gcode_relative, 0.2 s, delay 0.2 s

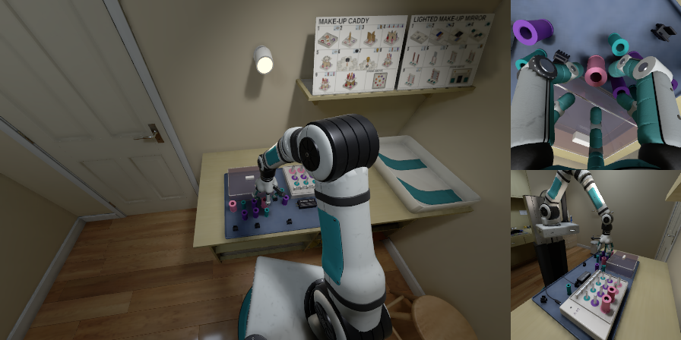R 495 222 117, 0 -1 -100, 3 100 -1, 62, tips 0 -39 147, 37 -12 146, 23 32 146, -23 32 147, -37 -12 146. Base. Camera 19 201 868, 64 10 -76, 16 -99 0

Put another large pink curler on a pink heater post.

G91 G1 X0.2 Y-0.2 Z-0.6
